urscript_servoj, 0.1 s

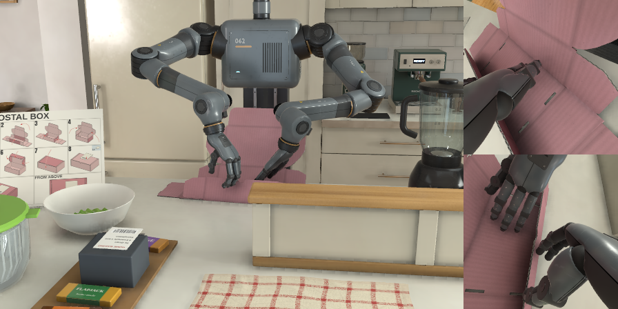R joints 67 46 -81 97 76 -57 3, 552 -61 991, -14 -30 -94, 42 84 -34, 59, tips 17 8 124, 27 83 125, 6 85 125, -16 85 121. L joints 36 43 -51 100 69 -77 -55, 505 127 939, 11 30 -95, 25 92 31, 29, tips 58 -103 74, 33 -142 97, 6 -155 99, -22 -144 97. Torso joints 812. Base. Camera 2123 259 1515, -95 -17 -27, -18 98 -2
servoj([1.1699, 0.8054, -1.4162, 1.6999, 1.3177, -0.9942, 0.0493]) # right
rq_move(98) # right
set_thumb([0.017, 0.008, 0.124]) # right
set_index([0.027, 0.083, 0.125]) # right
set_middle([0.006, 0.085, 0.125]) # right
set_ring([-0.016, 0.085, 0.121]) # right
servoj([0.6280, 0.7438, -0.8853, 1.7441, 1.2035, -1.3498, -0.9565]) # left
rq_move(178) # left
set_thumb([0.058, -0.103, 0.074]) # left
set_index([0.033, -0.142, 0.097]) # left
set_middle([0.006, -0.155, 0.099]) # left
set_ring([-0.022, -0.144, 0.097]) # left
set_torso([0.812])
set_base([0.000, 0.000, 0.0000])

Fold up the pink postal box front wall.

servoj([1.1460, 0.8236, -1.3781, 1.6488, 1.4130, -0.9384, -0.1822]) # right
set_thumb([0.017, 0.008, 0.123]) # right
servoj([0.6431, 0.7319, -0.9207, 1.7190, 1.1539, -1.3671, -0.9239]) # left
rq_move(218) # left
set_thumb([0.057, -0.103, 0.074]) # left
set_index([0.033, -0.142, 0.096]) # left
set_middle([0.006, -0.132, 0.120]) # left
